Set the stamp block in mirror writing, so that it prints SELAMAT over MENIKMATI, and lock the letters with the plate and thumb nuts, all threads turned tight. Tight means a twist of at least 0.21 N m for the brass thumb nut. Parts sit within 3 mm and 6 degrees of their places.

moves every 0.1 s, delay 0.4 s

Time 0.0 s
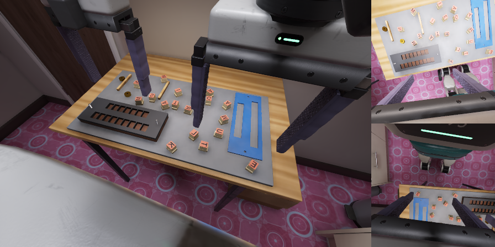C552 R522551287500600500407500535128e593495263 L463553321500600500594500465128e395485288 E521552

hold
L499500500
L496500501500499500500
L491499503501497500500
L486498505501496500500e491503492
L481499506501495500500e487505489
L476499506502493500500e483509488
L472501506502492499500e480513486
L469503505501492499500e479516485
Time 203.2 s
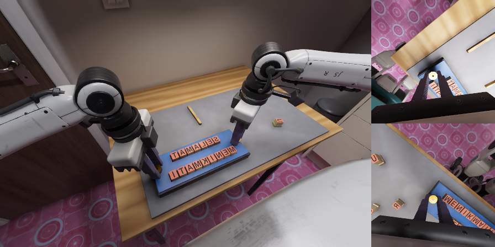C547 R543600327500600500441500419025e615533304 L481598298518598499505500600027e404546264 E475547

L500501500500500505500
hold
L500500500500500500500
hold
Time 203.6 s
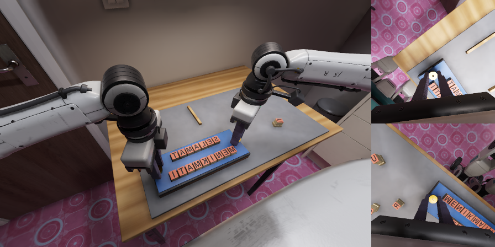C547 R543600327500600500441500419025e615533304 L481598298503600500505500600027e410542268 E475547

hold
L500502500
L500504500
L500505500
L500504500
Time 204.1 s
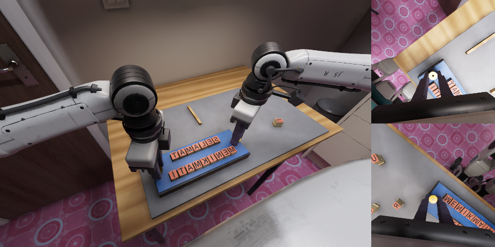C547 R543600327500600500441500419025e615533304 L481598298500600500505500600027e412541269 E475547

hold
hold
R500501500500523500500 L500501500500524500500
R500500500500547500500 L500500500500547500500
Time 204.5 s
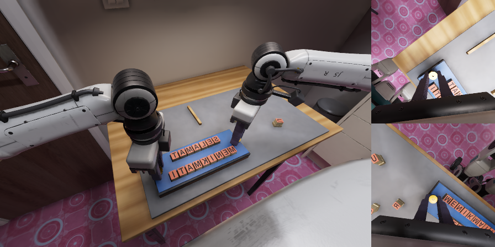C547 R543600327500600500441500419025e615533304 L481600298500600500505500600027e412542269 E475547

R500500500500555500500 L500500500500554500500
R500500500500555500500 L500500500500555500500
R500500500500555500500 L500500500500555500500e499495500
R500500500500555500500 L499500500500555500500
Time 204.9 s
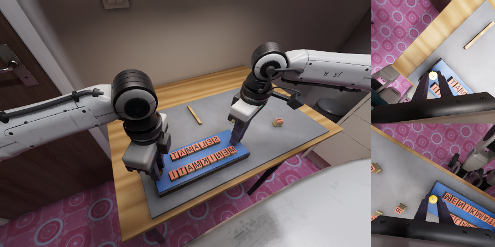C547 R543600327500600500417500444025e615533304 L481600298500600500539500592027e412541269 E475547

R500500500500555500500 L499500500500555500500
R500500500500555500500e500497500 L499500500500555500500e500501500
R500500500500555500500 L499500500500555500500e499495500
R500500500500555500500 L499500500500554500500
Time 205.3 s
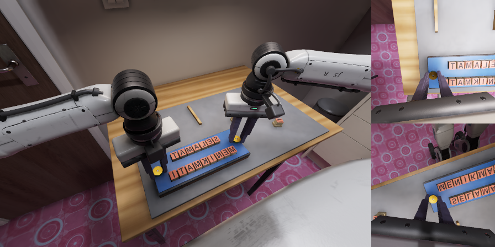C547 R543600327500600500401500515025e615533304 L481600298500600500591500542027e412540269 E475547

R500500500500555500500 L499500500500554500500
R500500500500555500500 L499500500500555500500
R500500500500555500500 L499500500500555500500
R500500500500555500500e499498500 L499500500500555500500
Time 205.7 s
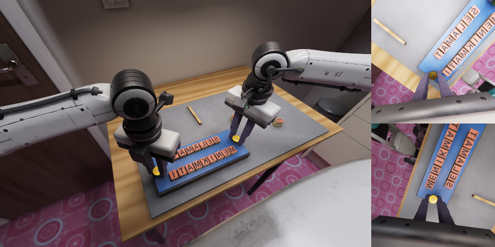C547 R543600327500600500446500584025e615533304 L481600298500600500591500460027e412539269 E475547

R500500500500555500500 L499500501500555500500
R500500500500555500500 L500500501500555500500
R500500500500555500500 L500500501500555500500
R500500500500554500500 L500500501500555500500
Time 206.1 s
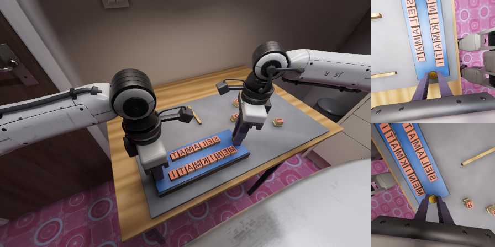C547 R543600327500600500537500593025e615533304 L481600298500600500521500402027e411539269 E475547

R500500500500554500500e499497501 L500500501500555500500e500496501
R500500500500555500500 L500500501500555500500
R500500500500555500500 L500500501500555500500
R500500500500555500500 L500500501501555500500
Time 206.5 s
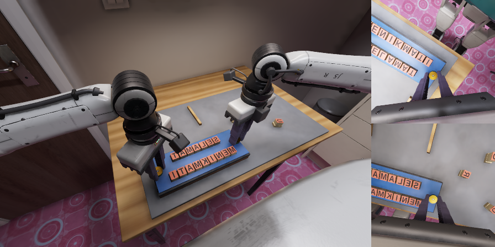C547 R543600327500600500594500534025e615534304 L481600298500600500440500420027e412539269 E475547

R500500500500555500500 L500500500501555500500
R500500500500555500500 L500500500500555500500e500497500
R500500500500555500500 L500500500500555500500
R500500500500551500500 L500500500500551500500
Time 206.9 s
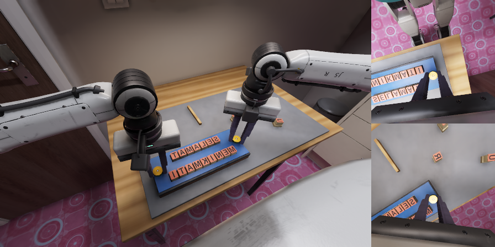C547 R543600327500600500588500453025e615533304 L481600298500600500400500492027e412537269 E475547

R500500500500532500500 L500500500500532500500
hold
R500500500500502500500
hold
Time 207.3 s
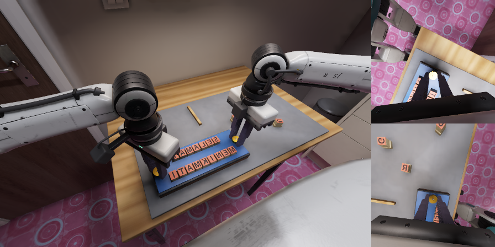C547 R543600327500600500534500406025e615533304 L481600298500600500420500560027e412537269 E475547

L500500500500500500500
R500500500500500500510 L500500500500500500510
R500500500500500500506 L500500500500500500505
hold
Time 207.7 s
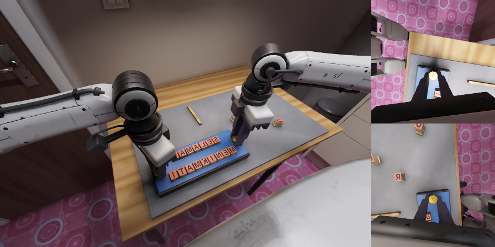C547 R543600327500600500515500401025e615534304 L481600298500600500433500574027e412537269 E475547

hold
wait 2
R500500500500496500500 L500500500500496500500
R500500500500477500500 L500500500500477500500
R500500500500456500500e500497500 L500500499500456500500e498498500
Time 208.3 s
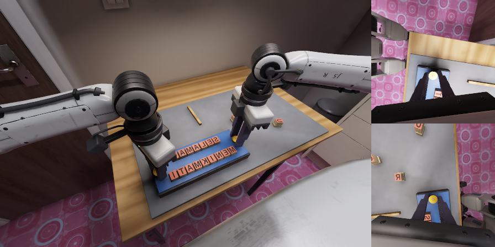C547 R543600327500600500515500401031e615534304 L481600298500600500433500574032e412537269 E475547

R500500500500447500500 L500500499500447500500
R500500500500445500500 L499500500500445500500
R500501500500445500500 L500500500500445500500
R500500500500445500500 L500500500500445500500
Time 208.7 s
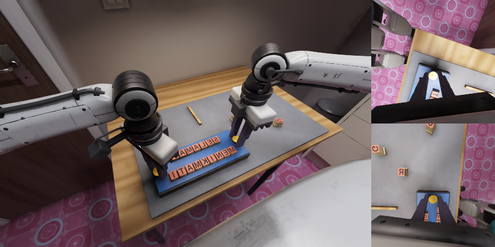C547 R543600326500600500549500413031e615533304 L481600298500600500411500546032e412537269 E475547

R500500500500445500500 L500500500500445500500e500500500
R500500500500445500500 L500500500500445500500
R500500500500445500500 L500500500500445500500
R500500500500445500500 L500501500500445500500
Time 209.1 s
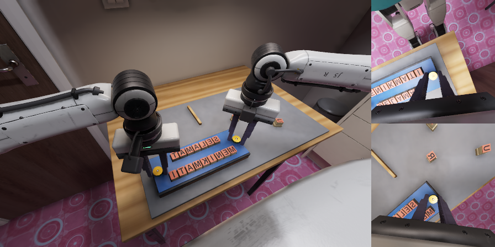C547 R543600327500600500598500478031e615533304 L481600298500600500407500464032e412538269 E475547

R500500500500445500500e500497500 L500500500500445500500e501499501
R500500500500445500500 L500500500500445500500
R500499500500445500500 L500500500500445500500
R500500500499445500500 L500500500500445500500
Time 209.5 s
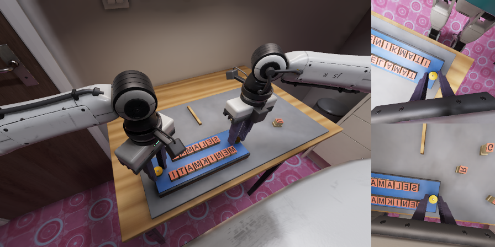C547 R543600327500600500587500550031e615534304 L481600298500600500455500411032e412538269 E475547

R500500500499445500500 L500500500500446500500
R500500500500445500500 L500500500500446500500e500500500
R500500500500445500500 L500500500500445500500
R500500500500446500500 L500500500500445500500
